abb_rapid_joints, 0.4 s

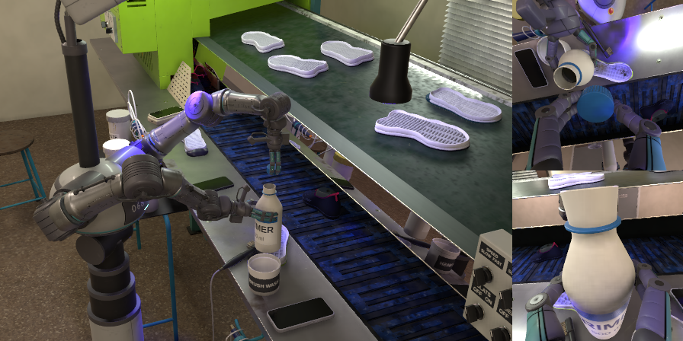R joints 125 -12 45 91 2 33 57, 414 159 938, 67 69 -28, 71 -70 0, 61, tips 0 -35 96, 8 37 97, -8 37 97. L joints 137 15 32 47 148 98 130, 410 206 1041, -1 0 -100, -48 88 0, 29, tips 0 19 95, 8 -20 96, -8 -21 97. Torso joints 223. Camera 901 -1083 1721, -35 82 -45, 92 39 1
T_ROB_R: MoveAbsJ [125.0,-12.2,45.1,91.5,2.1,33.2,57.4], vmax, fine, tool0;
T_ROB_R: g_MoveTo 60.7;
T_ROB_R: Set_thumb [0.0,-35.0,96.3];
T_ROB_R: Set_index [7.6,37.2,97.3];
T_ROB_R: Set_middle [-7.6,36.8,97.2];
T_ROB_L: MoveAbsJ [137.0,15.5,32.1,46.9,148.1,98.1,129.7], vmax, fine, tool0;
T_ROB_L: g_MoveTo 28.6;
T_ROB_L: Set_thumb [0.0,18.9,94.9];
T_ROB_L: Set_index [7.6,-20.4,96.4];
T_ROB_L: Set_middle [-7.6,-21.5,96.6];
Set_torso [223.5];

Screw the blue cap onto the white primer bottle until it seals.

T_ROB_R: MoveAbsJ [125.3,-11.8,45.3,92.7,1.9,34.0,57.5], vmax, fine, tool0;
T_ROB_R: g_MoveTo 45.9;
T_ROB_R: Set_thumb [0.0,7.6,80.8];
T_ROB_R: Set_index [7.6,-0.9,88.3];
T_ROB_R: Set_middle [-7.6,-2.3,87.3];
T_ROB_L: MoveAbsJ [133.7,13.2,34.8,39.1,146.6,102.1,134.7], vmax, fine, tool0;
T_ROB_L: g_MoveTo 13.7;
T_ROB_L: Set_thumb [0.0,-16.3,69.6];
T_ROB_L: Set_index [7.6,11.6,80.4];
T_ROB_L: Set_middle [-7.6,12.6,79.6];
